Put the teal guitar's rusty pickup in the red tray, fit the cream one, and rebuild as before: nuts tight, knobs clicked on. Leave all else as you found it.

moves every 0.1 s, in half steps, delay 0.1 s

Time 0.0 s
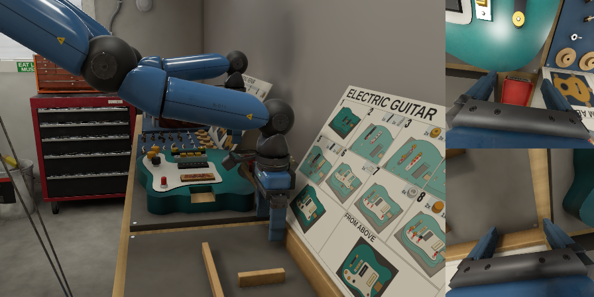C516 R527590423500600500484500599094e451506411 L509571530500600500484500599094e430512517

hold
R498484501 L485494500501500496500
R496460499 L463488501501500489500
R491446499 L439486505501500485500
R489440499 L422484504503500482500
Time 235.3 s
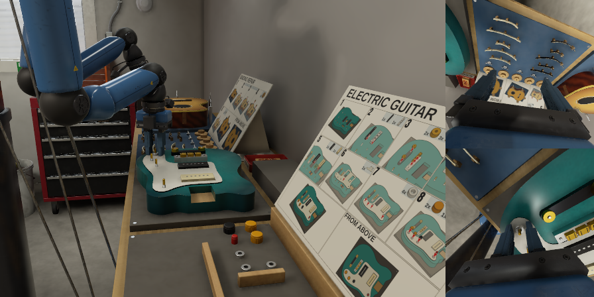C516 R450579513500600500598500480027e418529441 L438550578535593512466500594094e361526523

R499468498
R503446497500498500500
R512452479500492500500
R526472458500484500500
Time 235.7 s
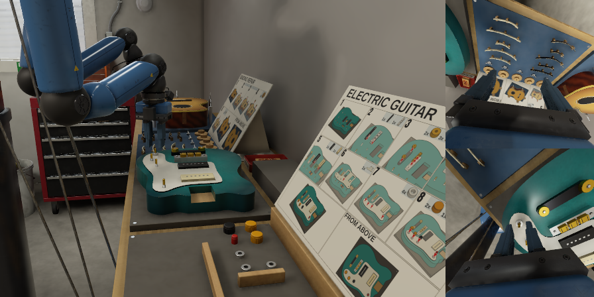C516 R451571513500600501598500482027e418528441 L438550578535593512466500594094e361526523

R540486435500472500500
R550494415498462501500
R555498409497462499500
R555500409499464498500
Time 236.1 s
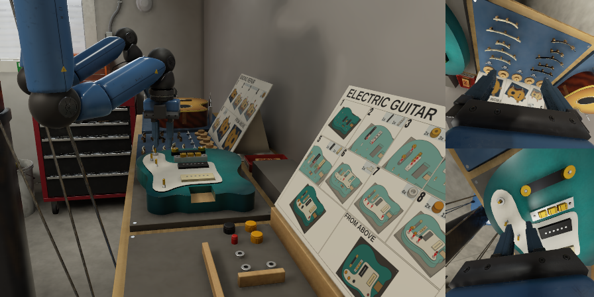C516 R460568497499600500600501504027e415529435 L438550578535593512466500594094e361526523

R555500411499464498500
R555500411499464498500
R555500411497466499500
R555500409497466499500
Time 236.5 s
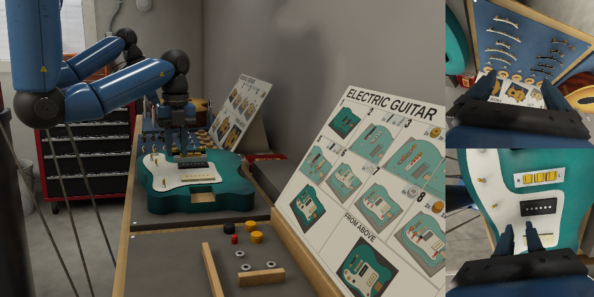C516 R472568477500600501595500531027e409528432 L438550578535593512466500594094e361526523

R557500408500466500500
R557502410500464500500
R557502410497464499500
R557500408497466499500
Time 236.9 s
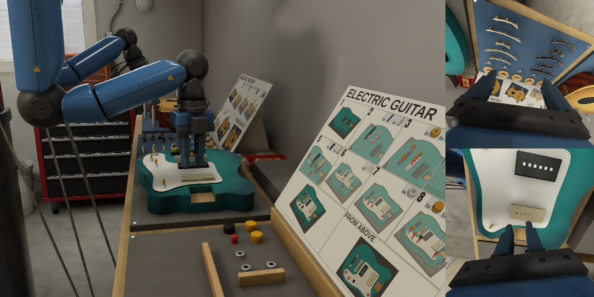C516 R484569457499600501584500555027e410528435 L438550578535593512466500594094e361526523

R557500408497466499500
R557500410497466499500
R557500410497466499500
R557500408497464499500
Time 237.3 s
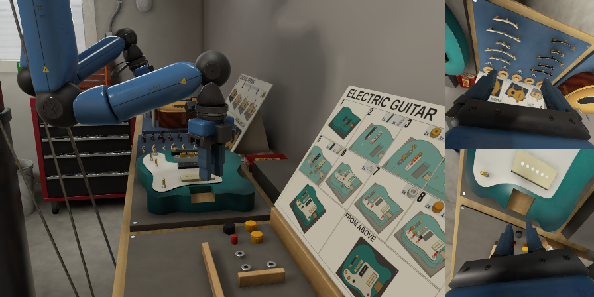C516 R497569437499600501567500574027e418529437 L438550578535593512466500594094e361526523

R557500408499464498500
R557498410499466498500
R557500410497466499500
R557502408498464501500
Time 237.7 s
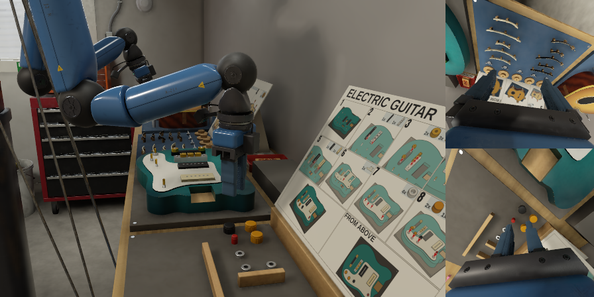C516 R509569417500600501545499589027e431527434 L438550578535593512466500594094e361526523

R555510411498460501500
R555522415497458499500
R544542429499458498500
R533556447499462498500
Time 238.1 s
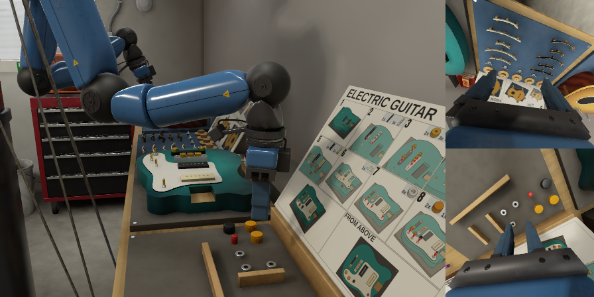C516 R521572398500600500516500599027e445523427 L438550578535593512466500594094e361526523

R520556470497472499500
R508544487497482499500
R503526497499490498500
R502512499500496500500
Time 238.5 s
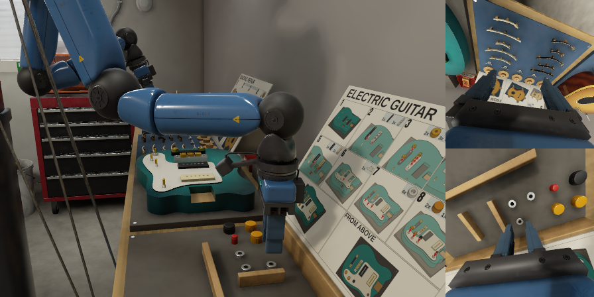C516 R524583392500600500497500600027e450521423 L438550578535593512466500594094e361526523

R501504502500498500500
R501500502
hold
hold
hold
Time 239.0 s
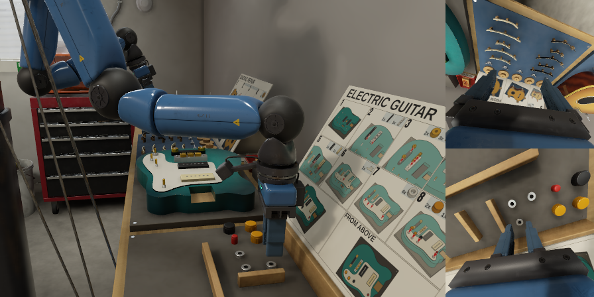C516 R524584393500600500495500600027e451521423 L438550578535593512466500594094e361526523

R500518500
R500538500
R500540500
R501534497
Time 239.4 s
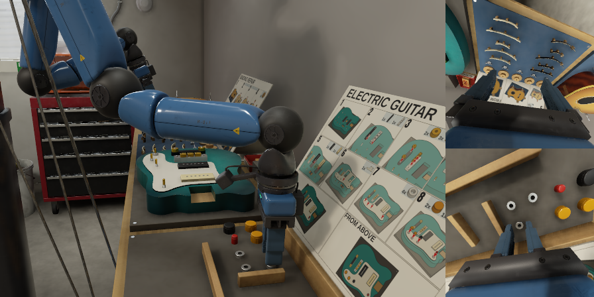C516 R524590393500600500495500600027e451520422 L438550578535593512466500594094e361526523

R501520497
R500504500
hold
R498498501499500498481
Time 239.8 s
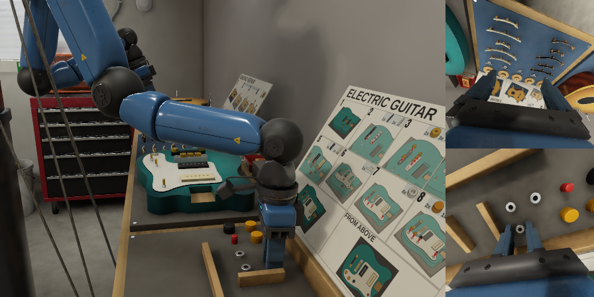C516 R525593392500600500495500600027e452520422 L438550578535593512466500594094e361526523

R500500500
R500500500
hold
hold
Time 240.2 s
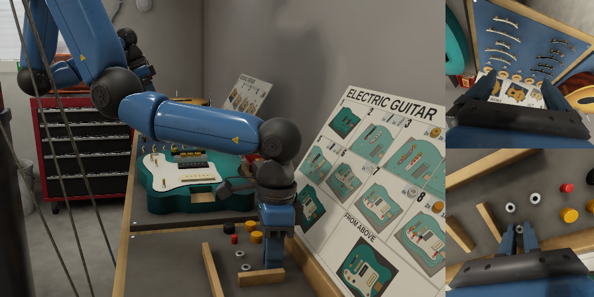C516 R525593392501600500495500600018e451520422 L438550578535593512466500594094e361526523

hold
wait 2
R500476500
R500450500500494500500
R497424505501462502500
